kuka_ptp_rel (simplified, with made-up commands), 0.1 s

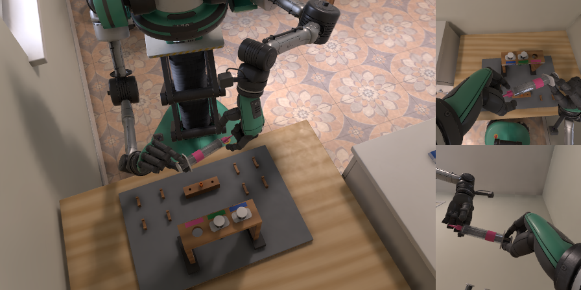R joints 35 3 -6 77 147 -50 -116, 633 -63 290, 63 76 18, -12 -14 98, 5, tips 13 32 125, 17 58 124, 7 45 63, -10 43 56, -21 38 54. L joints 99 33 -69 86 80 -87 91, 583 50 292, -14 -58 -80, -82 -39 42, 16, tips 15 -25 124, 15 -69 126, 6 -43 73, -10 -40 64, -21 -38 58. Torso joints 230. Base. Camera 1027 -22 1000, -52 6 -85, 17 98 -3

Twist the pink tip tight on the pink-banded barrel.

R: GRIP(0.0)
L: PTP_REL {A1 0.03, A2 0.10, A3 0.07, A4 0.03, A5 0.06, A6 -0.08, A7 -0.07}
L: GRIP(19.5)
L: SET_thumb({thumb_x 0.1, thumb_y 3.2, thumb_z -0.1})
L: SET_index({index_x -0.1, index_y -3.6, index_z -0.1})
L: SET_little({little_x -0.3, little_y -1.1, little_z 1.2})
